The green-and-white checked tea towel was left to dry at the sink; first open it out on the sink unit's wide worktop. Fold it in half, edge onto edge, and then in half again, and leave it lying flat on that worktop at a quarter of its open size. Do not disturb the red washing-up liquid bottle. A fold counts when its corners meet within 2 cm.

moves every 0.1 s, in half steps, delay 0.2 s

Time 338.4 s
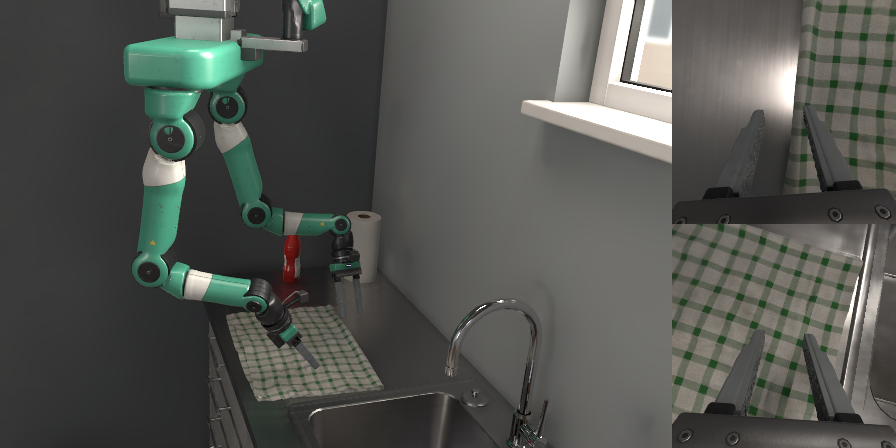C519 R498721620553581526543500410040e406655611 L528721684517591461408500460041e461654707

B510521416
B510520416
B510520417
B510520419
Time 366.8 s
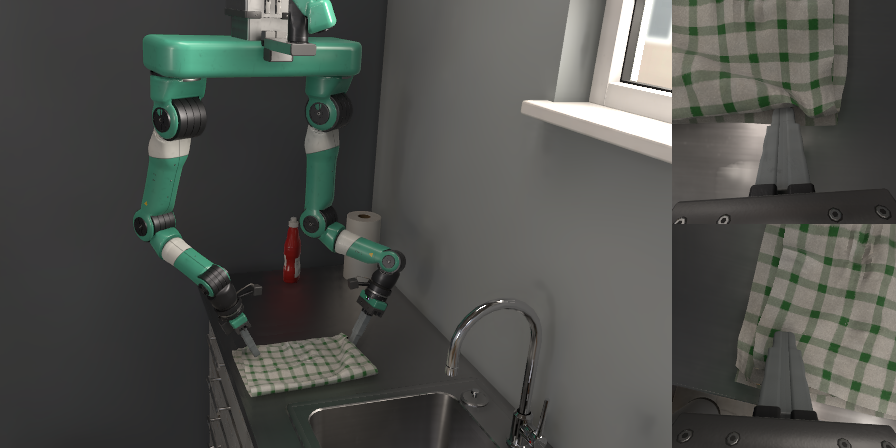C519 R463732646540589521548500412000e394652666 L524732663462591481456500590000e498656701

R500504502
L500502500
hold
hold
L500500500
R498502501
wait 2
R496504501 L500502500
R492504500
R488504499
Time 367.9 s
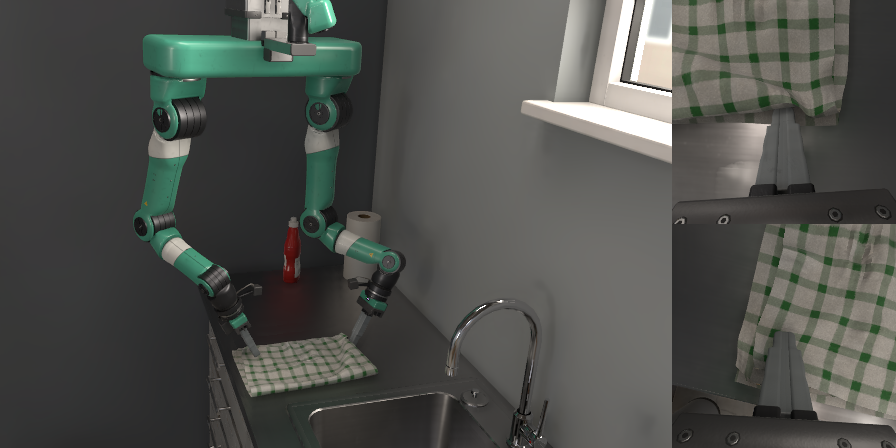C519 R463732646540589521548500412000e394652666 L524732663462591481456500590000e498656701

R486502497
R486504497
hold
R492502498
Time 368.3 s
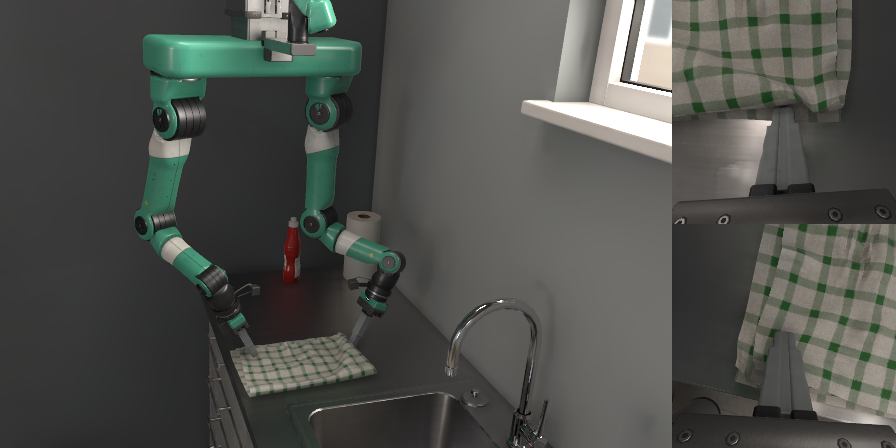C519 R461732646540589522548500412000e394652667 L525732663462591481456500590000e498656701

hold
R494502501
hold
hold
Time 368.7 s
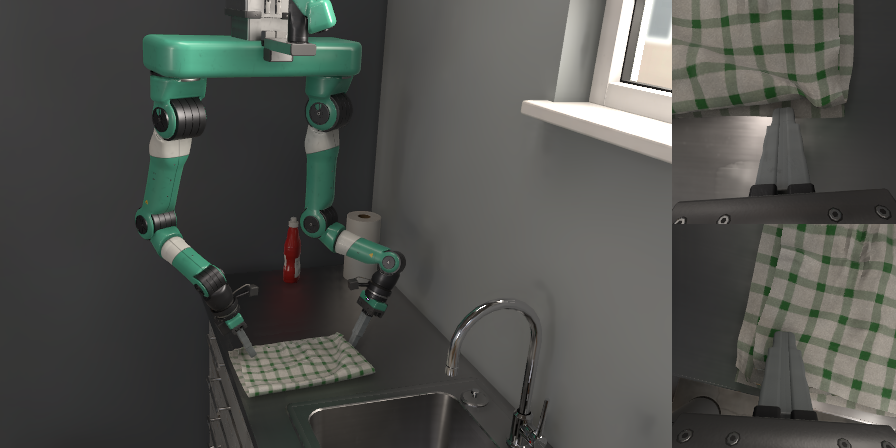C519 R460732645540589522548500412000e394651668 L525732663462591481456500590000e498656701

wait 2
R498500501
R499496504 L498498501
R498492508
R499486512 L495496503
R499484522500498500500 L493494504
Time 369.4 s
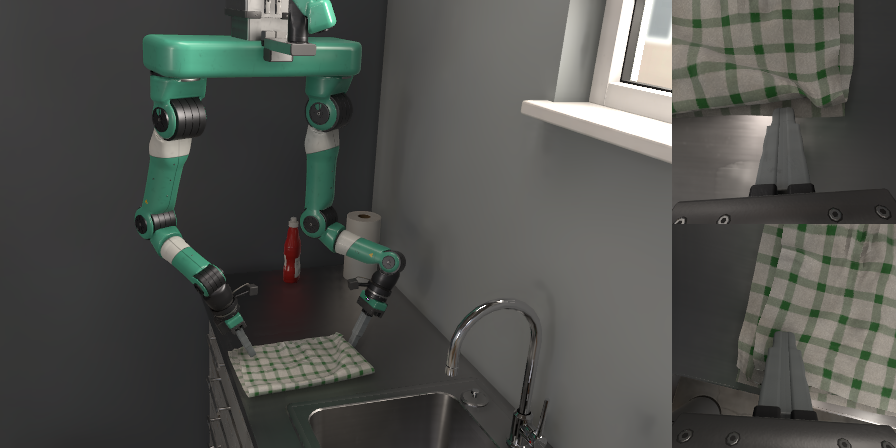C519 R460731646539589522548500412000e394651668 L524732663462591482456500590000e498656701

R499482531500496500500 L491494504
R498490536500494500500 L489496504
R497496540500492500500 L487500503
R497506538500492500500 L485502503
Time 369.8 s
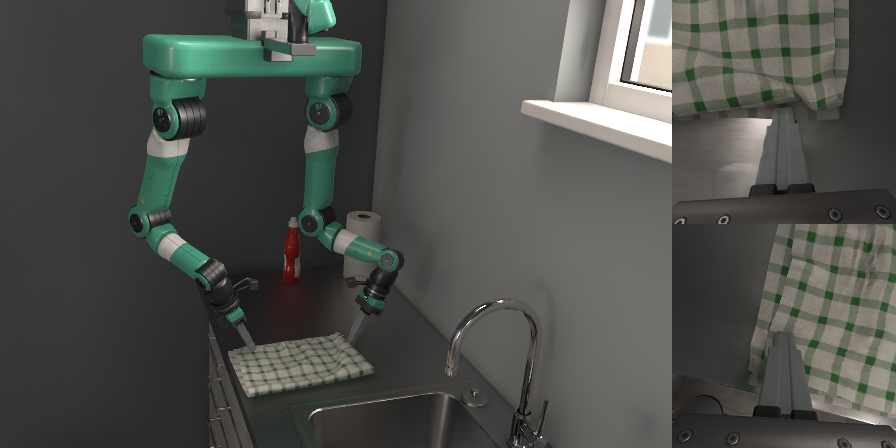C519 R460729650539590522549500413000e389650667 L523731664462591481456500590000e497656702

R498510534 L485504503
R498516524502496499500 L489504502
R498516516 L492504500
R500514510 L494504499
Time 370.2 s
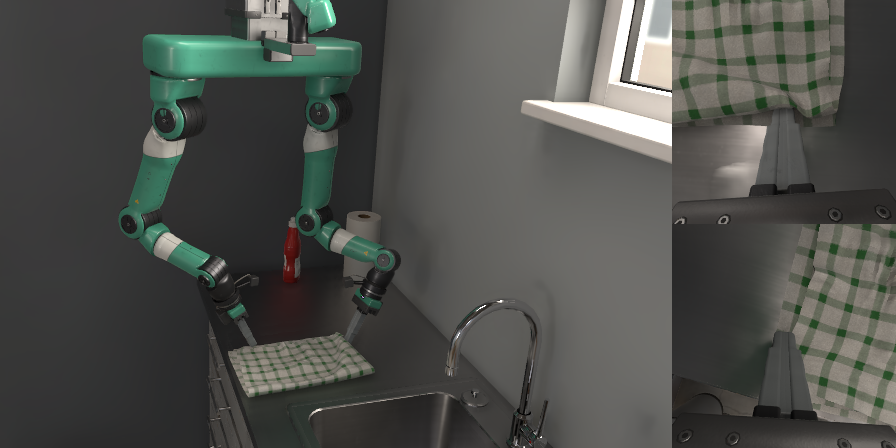C519 R459730656538590523552500415000e385649663 L521731664462591482456500590000e495656703

R501510506500498500500
hold
R500504502
hold
